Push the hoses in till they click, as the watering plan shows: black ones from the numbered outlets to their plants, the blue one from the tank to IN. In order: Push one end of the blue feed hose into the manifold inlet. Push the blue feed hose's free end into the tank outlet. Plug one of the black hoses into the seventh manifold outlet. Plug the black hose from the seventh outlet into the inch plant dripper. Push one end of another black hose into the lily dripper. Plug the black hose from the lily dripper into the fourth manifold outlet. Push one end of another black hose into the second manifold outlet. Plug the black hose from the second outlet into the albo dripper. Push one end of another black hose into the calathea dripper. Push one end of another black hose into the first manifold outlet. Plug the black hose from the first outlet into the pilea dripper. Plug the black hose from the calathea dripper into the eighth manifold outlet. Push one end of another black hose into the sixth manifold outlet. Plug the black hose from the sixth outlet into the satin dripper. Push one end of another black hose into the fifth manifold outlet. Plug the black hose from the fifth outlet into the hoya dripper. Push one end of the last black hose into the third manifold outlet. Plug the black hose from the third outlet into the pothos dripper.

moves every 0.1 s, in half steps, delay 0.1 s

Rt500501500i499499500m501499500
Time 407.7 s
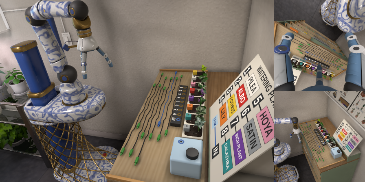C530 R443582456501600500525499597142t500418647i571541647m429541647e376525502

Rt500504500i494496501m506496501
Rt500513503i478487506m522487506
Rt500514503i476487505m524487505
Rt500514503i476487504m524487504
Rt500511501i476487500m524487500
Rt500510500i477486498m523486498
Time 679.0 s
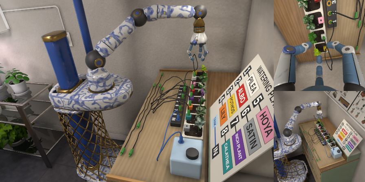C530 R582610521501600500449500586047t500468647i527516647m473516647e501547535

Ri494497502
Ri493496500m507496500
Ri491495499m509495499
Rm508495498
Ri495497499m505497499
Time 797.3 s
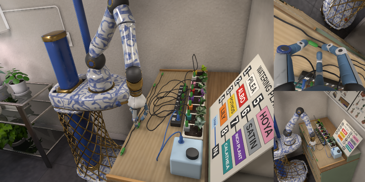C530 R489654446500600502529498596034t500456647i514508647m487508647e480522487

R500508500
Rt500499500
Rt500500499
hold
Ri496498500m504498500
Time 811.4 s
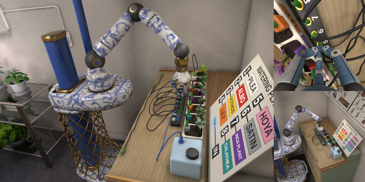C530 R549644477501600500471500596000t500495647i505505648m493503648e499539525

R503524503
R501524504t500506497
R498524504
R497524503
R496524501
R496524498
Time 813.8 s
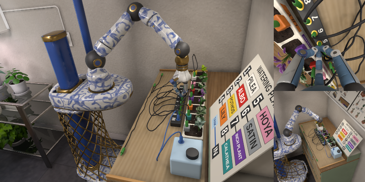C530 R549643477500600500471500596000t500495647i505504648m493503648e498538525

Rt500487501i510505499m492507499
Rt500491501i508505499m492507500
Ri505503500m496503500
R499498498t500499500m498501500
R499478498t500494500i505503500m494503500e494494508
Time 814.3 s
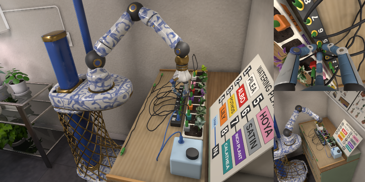C530 R549643477500600500471500596020t500482647i516509646m485509646e498537525

R500452497t500488500i509506500m489506500
R505432488t500487500i510506500m489506500
R508424472m492504501
R508426472e487484487
R506434482t500499500
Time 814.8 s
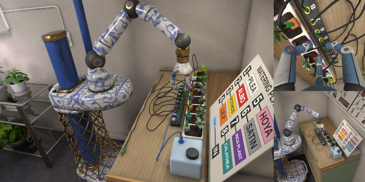C530 R550630474500600500471500596044t500469647i526515646m474515646e494533523

R502460490
R501486494
hold
hold
hold
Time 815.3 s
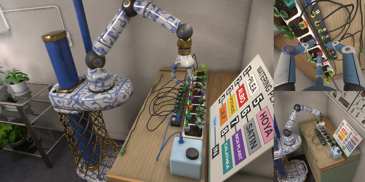C530 R551620471500600500471500596047t500468647i527516646m473515647e492531522

R500500500t500487500i494497502m506497502
hold
Rm507497501
Ri492495500m509495499
Ri491495499m509495498
Ri492495498
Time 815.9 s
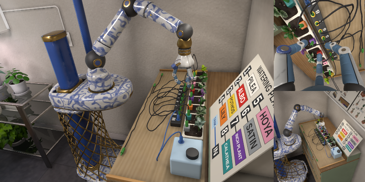C530 R551620471500600500471500596045t500455647i521512648m480512648e492531522

hold
hold
hold
R499482511500512500500
R496466524500524500500
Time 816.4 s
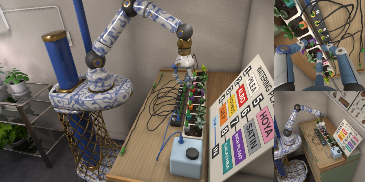C530 R551620472500600500472500596034t500455647i513508646m486508647e492531522

R492466538499536498500
R490478547500548500500e479496541
R489488556500558500500e481502549
R490496563500566500500e480504554
R488500567502570499500e478506555
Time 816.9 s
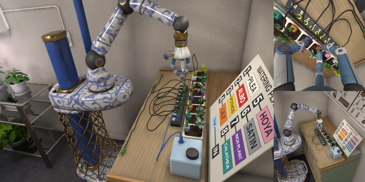C530 R549614483500600499515501599034t500455647i513508646m486508647e487529531

R488500567500570497500e476510556
R487500568499570498500e475514557
R487498568500572500500e475516555
R487498568502572499500e477518553
R487500568502572499500e475520555
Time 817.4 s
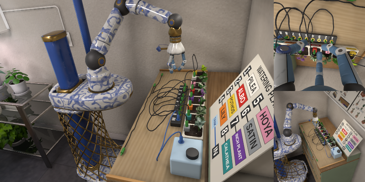C530 R545614502500600499572501569034t500455647i513508646m486508647e480532546

R487500568502572499500e474524553
R487500568502572499500e473528551
R488500567502570499500e471528550
R488500567500570497500e472528547
R487500568500572497500e470530546
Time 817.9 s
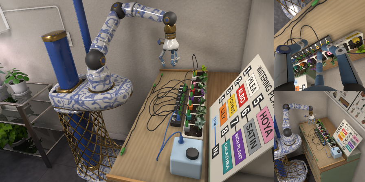C530 R542614520500600499600500510034t500455647i513508646m486508647e472538560

R487500568502572499500e471534543
R488500567502570499500e472536541
R488500567502570499500e472534539
R487500568502572496500e470534536
R485500567502572496500e470534533
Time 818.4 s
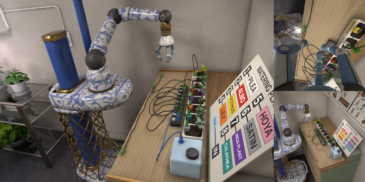C530 R538614538500600499584500446034t500455647i513508646m486508647e464547572

R487504568502572499500e473536530
R488512567502572499500e476538528
R488540567502570499500e476550530
R485566567503570497500e477560532
R487590566502568496500e474568532
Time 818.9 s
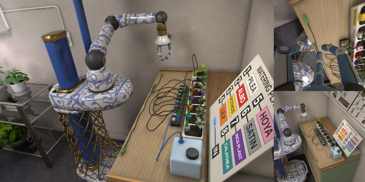C530 R535620557499600498533498406034t500455647i513508646m486508647e456559581

R487600563502566496500e476570528
R491592555500558497500e481564521
R492582546502550499500e484554516
R494564536503540497500e488540510
R493546526503528497500e492528506
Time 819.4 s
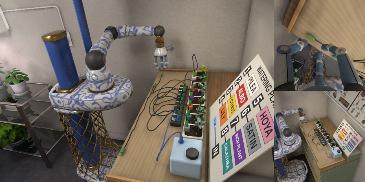C530 R532643571499600498480497402034t500455647i513508646m486508647e451576587

R496524514502514499500
hold
hold
R502498499
R502500499
R502514496
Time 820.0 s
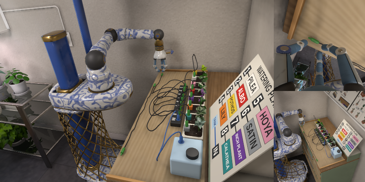C530 R531648574500600498470498404034t500455647i513508646m486508647e450580588

R501528494500498500500
R502532496500496500500
R502528496
R500522497
R500518500
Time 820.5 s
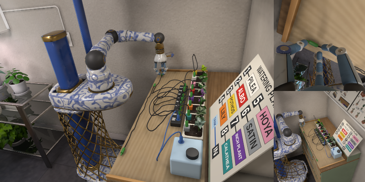C530 R531654573499600498472498404034t500455647i513508646m486508647e451582588

R500510500
hold
hold
hold
R500502500
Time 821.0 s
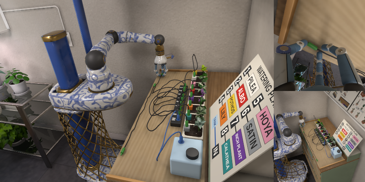C530 R532657573500600498472498404035t500455647i513508646m486508647e451583588

Rt500501500
R500502500
Rt500502500
hold
Rt500502499
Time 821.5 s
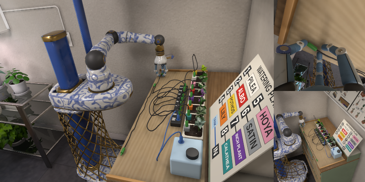C530 R532657573500600498472498404035t500455647i513508646m486508647e451583588

hold
Rt500500499i496498500m504497500
Rt500499500
Rt500498501i496498500m504497500
Rt500497502
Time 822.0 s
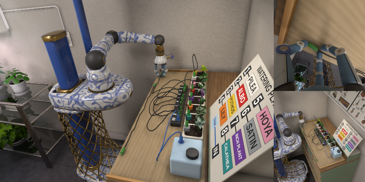C530 R532657573500600498472498404030t500456646i511507647m489507647e451583588

Rt500497502
Ri499499500
Rt500500501
Rt500502499
Rt500503498
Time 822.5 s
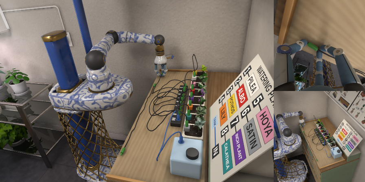C530 R532657573500600498472498404029t500454648i509505647m491505647e451583588

Rt500502498
Rt500502498
Rt500502498
Rt500501500
Rt500499501
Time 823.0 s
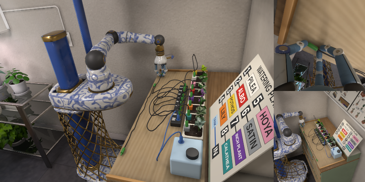C530 R532657573500600498472498404027t500457645i509505647m491505647e451583588

R499498496512500495500e497494500
R499494493525500492500t500498502
R498492491535500492500e506470495
R498492491536500491500t500499501e512468493
R497494490538500489500e512468493
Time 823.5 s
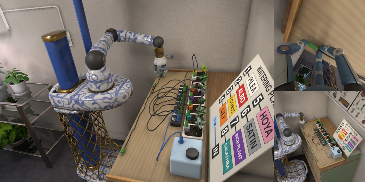C530 R531656573505598517472518406028t500454647i509505647m491505647e451580588

R497492490538500489500t500501499e522472489
R498492491538498489500e531476487
R498494491538498489500e537478485
R497494490538500492500e544486484
R495494491538500492500
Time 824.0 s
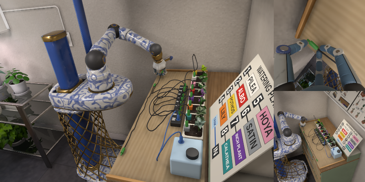C530 R531654572515585550477552418027t500455646i509505647m491505647e457572585

R496494493536500491500
R496494493536498491500
R499494496525498495500e540502482
R500498497512500498500
hold
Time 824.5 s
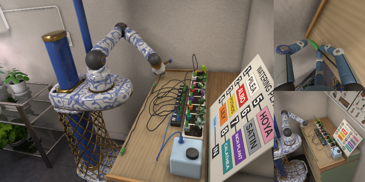C530 R531651571520567571482574436027t500455646i509505647m491505647e469571580

hold
hold
hold
R500498500
hold
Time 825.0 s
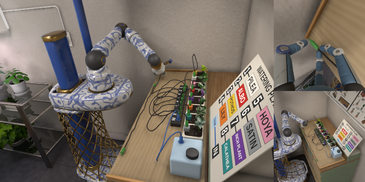C530 R531651571521566572481575436027t500455646i509505647m491505647e470571580

hold
R500500500
hold
hold
hold
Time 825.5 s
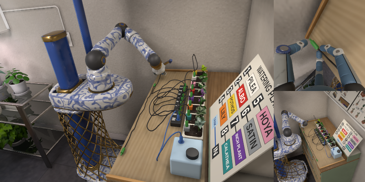C530 R531651571521566572481575436027t500455646i509505647m491505647e470571580

Rt500503500i498499500m503499499
Rt500505502
Rt500504503
Rt500504503
Rt500504502
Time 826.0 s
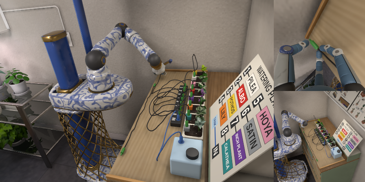C530 R531651571521566572481575436024t500459649i508504647m491504647e470571580

Rt500506502
Rt500507501
Rt500508500
Rt500510499
Rt500510499
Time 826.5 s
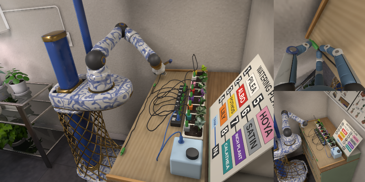C530 R531651571521566572481575436017t500469650i508504647m491504647e470571580

Rt500509499
Rt500509499
Rt500510497i497499500
R500490500t500512497i494497499m505498499
R500476500t500505498m505498500
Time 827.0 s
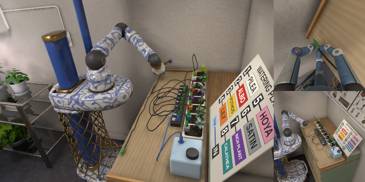C530 R531651571521566572481575436008t500483648i508505648m491504647e470571580

R499464498497500500500i493496499m506497499e483478501
R499456498494500502500i496498498m508497498e477476504
R499460498488500505500t500504498i492496495m507497496
R500470497481500505500t500508497i488494493m512495493
R500476497477500506500
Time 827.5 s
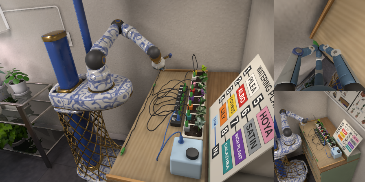C530 R531642570519572567480570431003t500487646i508503649m492502648e465565580

R500474497474500506500
R500476497474500506500e462498511
R499478496474500506500e469506510
R500482497478500505500t500505498i487495493
R499484498483500504500t500506497i486494492m513495493
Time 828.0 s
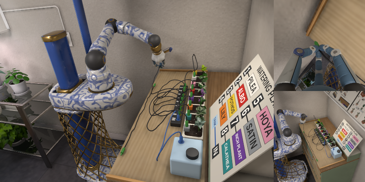C530 R530636568514586549476551417002t500490646i508503649m492502648e455563583

R499490498490500503500t500507496i485493491m514495492
Rt500508496i484493490m515494491
Rt500509496i483492490m516493491
Ri482491489m517493490
Rt500510495i481491488m518492489
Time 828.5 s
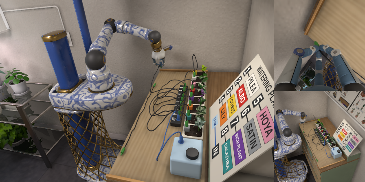C530 R530635568512589543475545414001t500490646i508503649m492502648e453563583

Rt500511494i480490487m519491488
Rt500512494i479489486m520491487
Rt500513493i478489485m521490486
R500492497498502501500i477488484m522489485
R502474490497502503500t500514492i476488483m523489484
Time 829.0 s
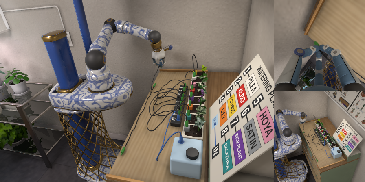C530 R530635568512589543475545414001t500490646i508503649m492502648e453563583

R505452481497504503500t500515492i475487482m524488483
R510432471495506504500t500515491i474486481m525488482e507472486
R512416464494506505500t500516491i473486480m526487481e513470484
R514402457492508506500t500516490i472485478m527487479e518462477
R516404445489510509500t500513493i476487483m523489484e528460471
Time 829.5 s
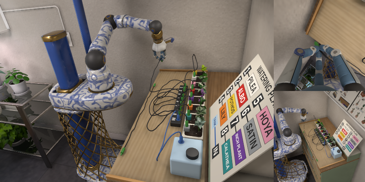C530 R532618561511592539470540414000t500492645i508503649m493502648e454557580

R521430422486514512500t500509496i481490488m518491489e548474470
R530460402483518514500t500504498i486493492m513495493e559468459
R534484391482520515500t500503499i488494493m511496494e567474455
R540494389479522515500m511495494
R556498399477522514500
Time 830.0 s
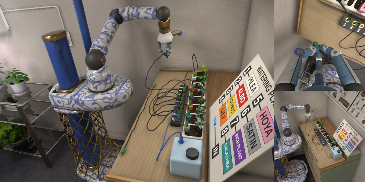C530 R539605537505597524453524415001t500491645i508503649m492503648e467548571

R573500410476522512500t500504498i487494492m512495493e593532456
R589502426475522511500t500505498i485493492m513494493e594540450
R600504435476522509500t500506497i484492491m514493492e593544440
R605506439477522506500t500504498i487494492m512495493e592546429
R598518442478520505500i487494493m511495494
